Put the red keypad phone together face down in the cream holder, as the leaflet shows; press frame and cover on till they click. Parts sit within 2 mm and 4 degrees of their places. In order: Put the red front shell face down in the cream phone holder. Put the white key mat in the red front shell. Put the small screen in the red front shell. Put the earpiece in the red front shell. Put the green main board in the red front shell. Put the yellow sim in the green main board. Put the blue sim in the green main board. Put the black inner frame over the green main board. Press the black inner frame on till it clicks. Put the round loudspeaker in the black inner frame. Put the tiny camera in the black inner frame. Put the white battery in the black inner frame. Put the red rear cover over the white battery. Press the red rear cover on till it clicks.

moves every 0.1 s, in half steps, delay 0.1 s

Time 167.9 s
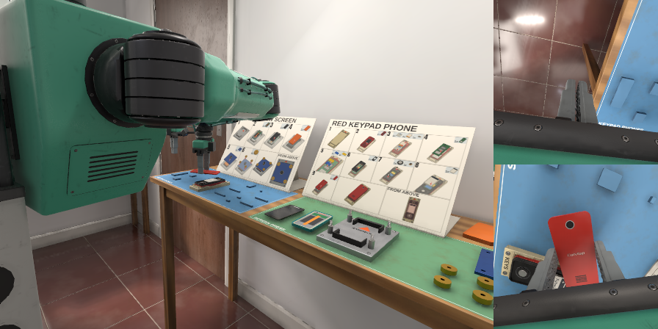C512 R459566521499600500532500595049e510496444 L417558572500600500572500431003e339502519

R505494485500578500500
R505494485500580500500
R505496485500580500500
R506496485500578500500
R507498483500578500500
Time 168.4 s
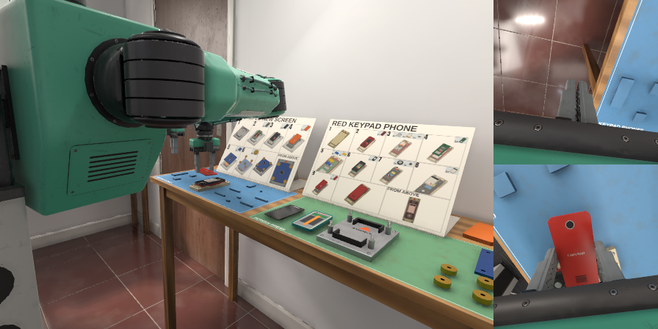C512 R460565518500600500587500550049e514494442 L417558572500600500572500431003e339502519

R507498483500580500500
R507498483498580500500
R507498483498578500500
R505500481500578500500e511492496
R507500479500576500500e513492494
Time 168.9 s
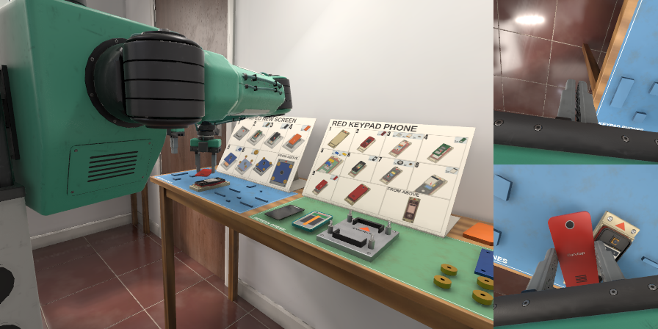C512 R462565514500600500598500479049e517493441 L417558572500600500572500431003e339502519

R509500479500570500500e511498494
R506504485500556500500e504502499
R504508490500536500500
R503508494500518500500
R501504496
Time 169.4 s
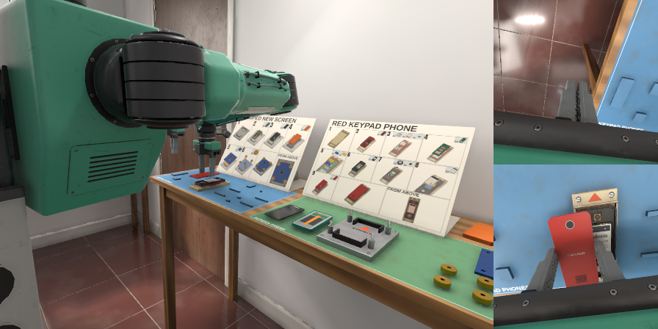C512 R463566510500600500571500429049e520492439 L417558572500600500572500431003e339502519

hold
hold
hold
R513498484
R525500472
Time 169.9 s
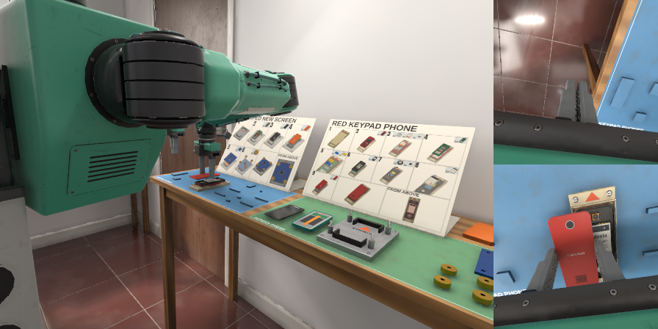C512 R464567510500600500570500429049e520492439 L417558572500600500572500431003e339502519

R529504468500502500500
R523506473
R510504485
R503500494
hold
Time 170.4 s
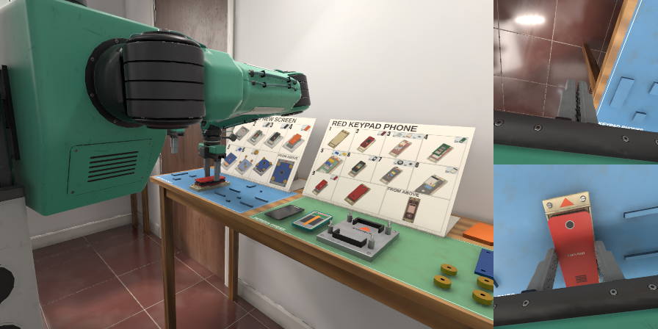C512 R469568504500600500570500428049e527492435 L417558572500600500572500431003e339502519

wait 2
R500500498
R502500498500498500500
R500502498
hold
R500500498
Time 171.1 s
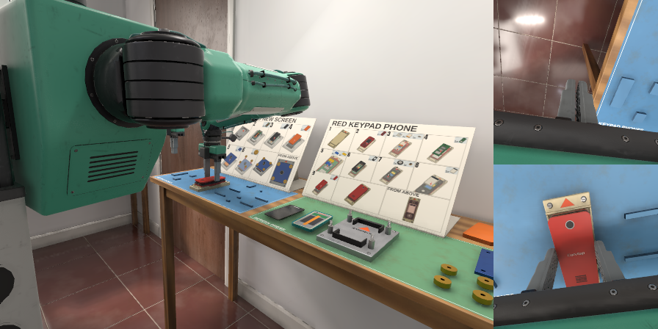C512 R469569504500600500570500429049e527492435 L417558572500600500572500431003e339502519

hold
R501500496
R501500496
R500500498
R500500498
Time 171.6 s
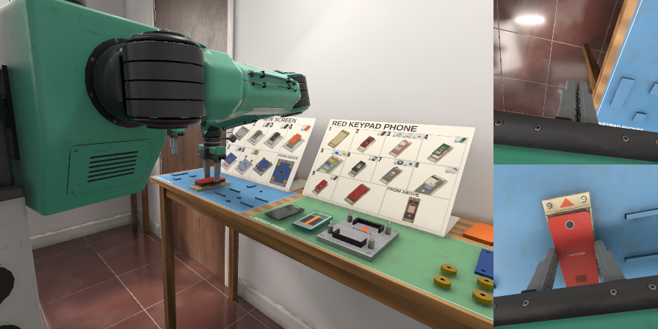C512 R469569504500600500570500429049e527492435 L417558572500600500572500431003e339502519

hold
R501500496
hold
R500502498
R500498498
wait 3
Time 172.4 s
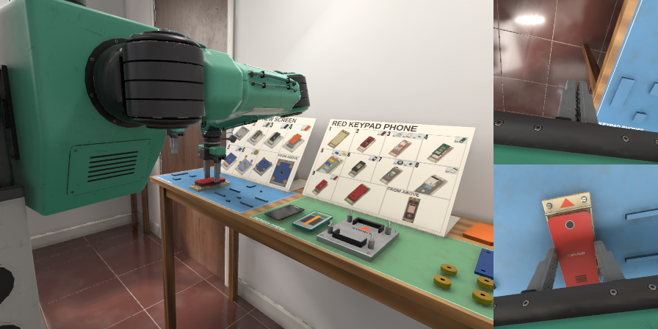C512 R469569504500600500570500429049e527492435 L417558572500600500572500431003e339502519

hold
hold
R500498498502500500510
R500498498502500500505
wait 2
R501494496
R501488496
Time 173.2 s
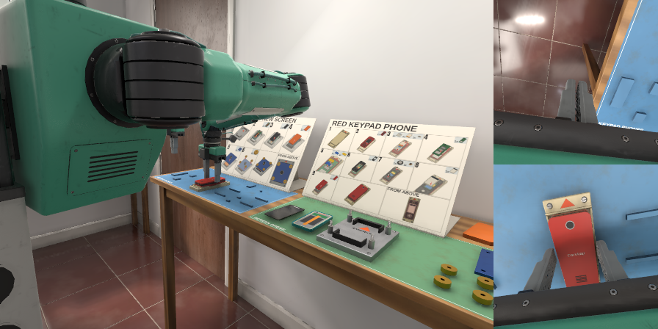C512 R469569505500600500570500429054e527492435 L417558572500600500572500431003e339502519

R497486493
R492492489
R492496489
R495498493
hold
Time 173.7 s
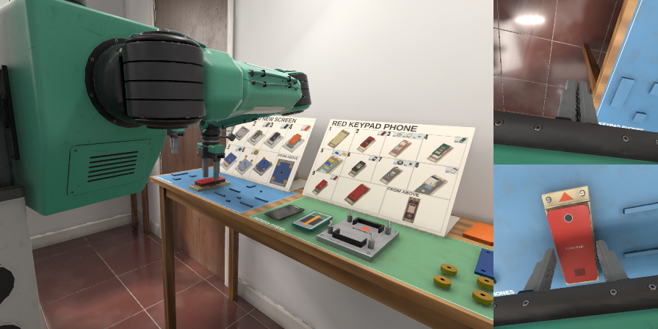C512 R468568503500600500570500429054e527491434 L417558572500600500572500431003e339502519

hold
hold
R500498498500500500480
hold
hold
hold
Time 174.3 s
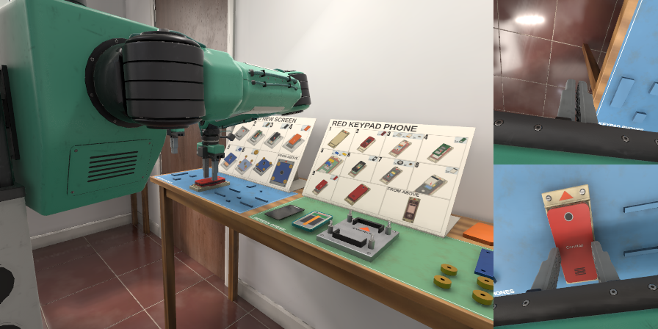C512 R468568503500600500570500429034e527491434 L417558572500600500572500431003e339502519

R501504496
R501510496
R500512498
R500514498
R500520498
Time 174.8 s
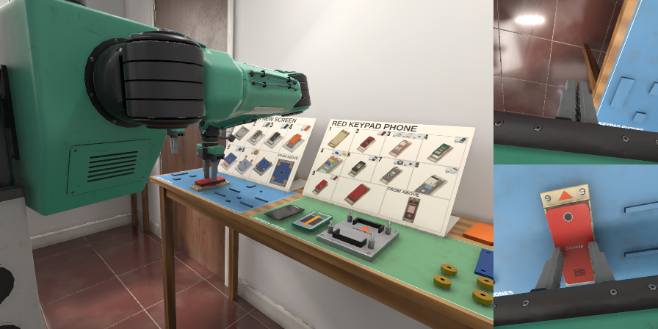C512 R468569503500600500570500429034e527492435 L417557572500600501572500431003e339502519

R500524498
R502530498
R502536498
R502538498
hold
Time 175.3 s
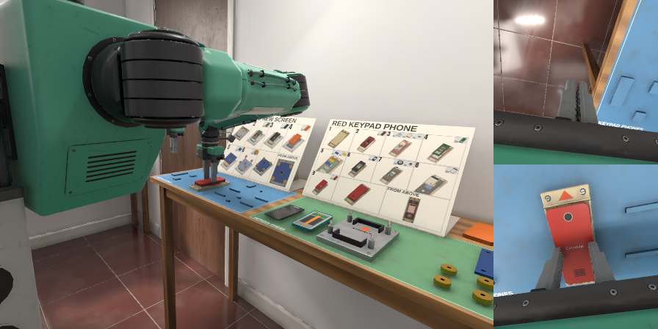C512 R468569503500600501570500429034e527492435 L417557572500600501572500431003e340502519

hold
R503518496 L502500500500500500540
R501496496 L502498500500500500540
R499454496 L500496500500500500538
R495412491
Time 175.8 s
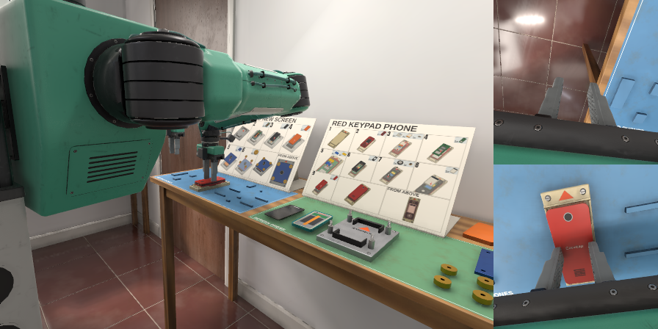C512 R468568503500600500570500429034e527492435 L417558573500600500572500431042e340502519

R483398479
R475414470
R474448472
R479478476
R488494486
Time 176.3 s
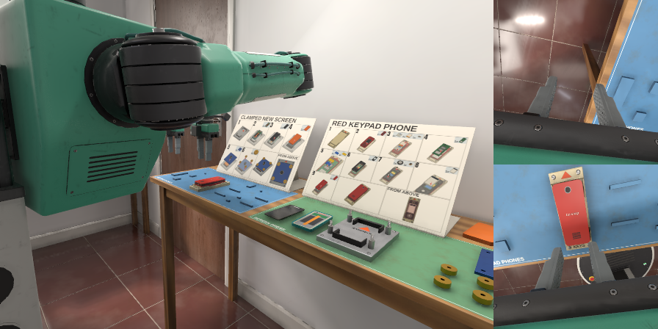C512 R462548498500600501570500429034e528481433 L417557572500600500572500431050e339502519

hold
L501498496
R501500496
hold
hold
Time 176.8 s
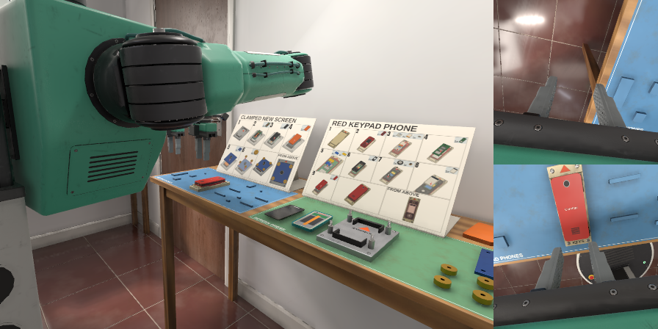C512 R462548497500600500570500429034e528480433 L417558572500600500572500431050e339502519

hold
hold
hold
hold
hold
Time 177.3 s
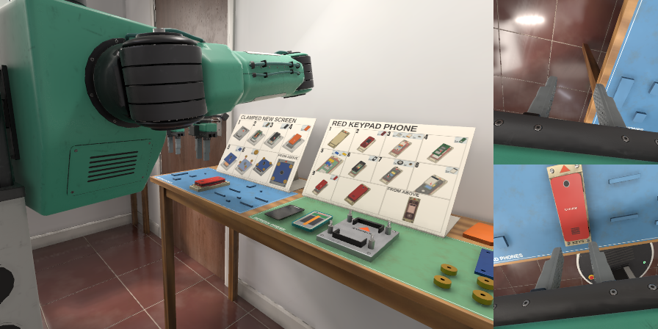C512 R462548497500600500570500429034e528480433 L417558572500600500572500431050e339502519

done
